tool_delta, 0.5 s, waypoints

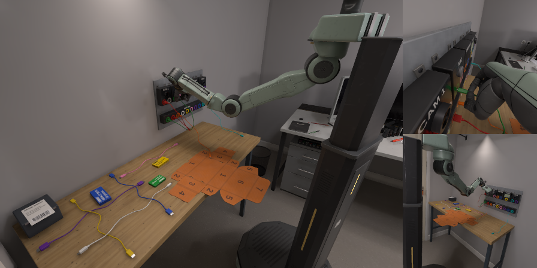R -146 396 1263, -34 89 31, 67 0 74, 0, tips 23 50 128, 25 63 130, 8 54 75, -14 52 67. Base. Camera 689, 0 45 89, 100 0 0

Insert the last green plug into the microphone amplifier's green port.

R509499508500500500500t504527481i507473479m500500500r500500500
